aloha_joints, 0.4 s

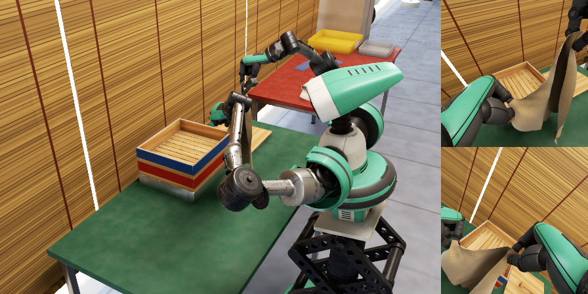R joints 131 39 -69 110 83 -92 65, 444 -44 472, 24 15 -96, 95 14 26, 0, tips 14 39 125, 17 53 126, 7 45 63, -10 43 56, -22 42 51. L joints 134 64 -90 125 96 -62 71, 443 78 366, 3 -48 -88, -99 11 -9, 0, tips 5 -48 121, 19 -41 122, 6 -45 62, -10 -43 56, -22 -42 51. Torso joints 213. Base. Camera -245 1289 1095, 44 -74 -51, -86 -51 -1
[2.331, 1.110, -1.565, 2.180, 1.675, -1.091, 1.232, 0.00, 0.005, -0.048, 0.121, 0.019, -0.041, 0.122, 0.006, -0.045, 0.062, -0.010, -0.043, 0.056, -0.022, -0.042, 0.051, 2.292, 0.685, -1.197, 1.916, 1.451, -1.611, 1.141, 0.00, 0.014, 0.039, 0.125, 0.017, 0.053, 0.126, 0.007, 0.045, 0.063, -0.010, 0.043, 0.056, -0.022, 0.042, 0.051, 0.213, 0.000, 0.000, 0.000]

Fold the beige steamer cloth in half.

[2.208, 1.155, -1.610, 2.242, 1.634, -0.918, 1.301, 0.01, 0.017, -0.065, 0.114, 0.021, -0.027, 0.114, 0.006, -0.044, 0.063, -0.011, -0.043, 0.056, -0.021, -0.041, 0.052, 2.301, 0.660, -1.233, 1.933, 1.434, -1.593, 1.176, 0.00, 0.016, 0.057, 0.119, 0.019, 0.036, 0.119, 0.007, 0.044, 0.063, -0.011, 0.043, 0.056, -0.021, 0.042, 0.051, 0.213, 0.000, 0.000, 0.000]
